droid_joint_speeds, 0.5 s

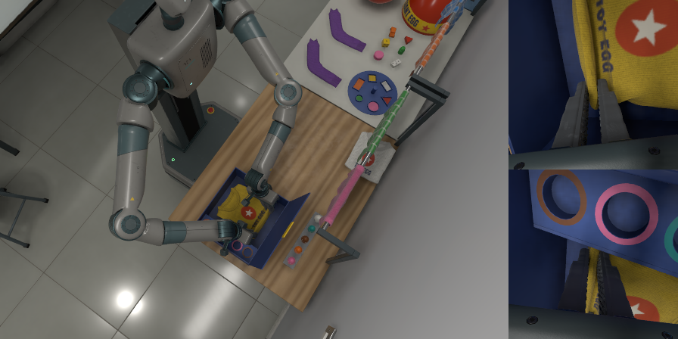R joints 74 63 -107 98 -102 35 -53, 613 -373 37, 33 29 -90, -94 1 -34, 12. L joints 75 -16 -110 64 62 -65 1, 614 -243 38, 34 -8 -94, -94 0 -34, 13. Torso joints 778. Base. Camera 709 -545 1586, -15 26 -95, 84 55 1

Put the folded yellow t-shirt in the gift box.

[0.01, -0.02, 0.01, -0.04, 0.05, 0.02, -0.04, 0.81, 0.01, -0.01, 0.01, -0.04, 0.01, 0.00, -0.03, 0.80, 0.000, 0.000, 0.000, 0.000]
